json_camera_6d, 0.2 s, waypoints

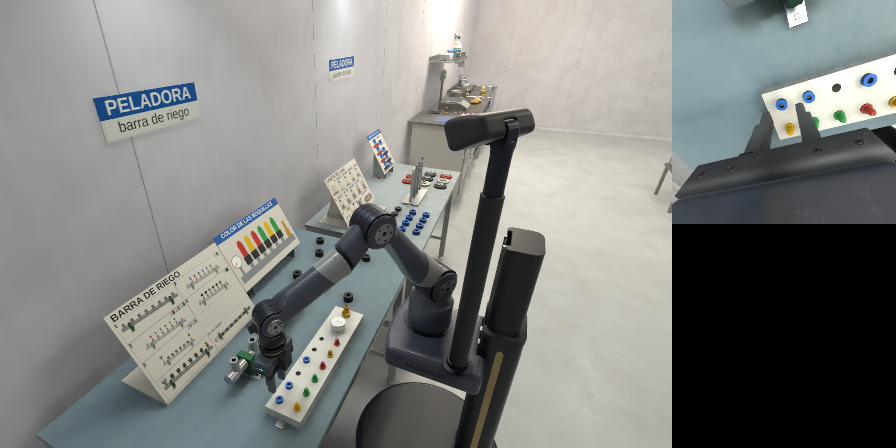R -158 420 976, 0 88 47, 43 -43 80, 35. Base. Camera 925, -1 -88 -47
{"arm": {"position": [-0.158, 0.420, 0.976], "rotation": [-0.903, -0.201, 0.380, 0.430, -0.427, 0.795], "gripper": 0.035}, "base": [0.000, 0.000, 0.000]}

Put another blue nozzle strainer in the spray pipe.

{"arm": {"position": [-0.154, 0.446, 0.979], "rotation": [-0.903, -0.199, 0.381, 0.430, -0.422, 0.798], "gripper": 0.035}, "base": [0.000, 0.000, 0.000]}
